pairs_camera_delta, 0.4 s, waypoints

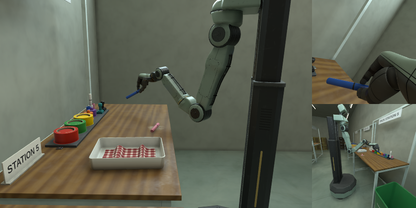R -114 -102 1558, -36 74 57, -44 -67 59, 2, tips 19 41 148, 22 70 150, 8 54 76, -13 51 68. Base. Camera 1246, 1 -98 -22

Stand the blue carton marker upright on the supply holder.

position x=-116 y=-19 z=-3 rotation rx=+19.9 ry=-1.9 rz=-13.1 grip=-1 thumb thumb_x=+2 thumb_y=+15 thumb_z=-5 index index_x=+2 index_y=-15 index_z=-5 middle middle_x=+0 middle_y=+0 middle_z=+0 ring ring_x=+0 ring_y=-1 ring_z=+0 | base forward=+0 left=+0 turn_left=+0.0
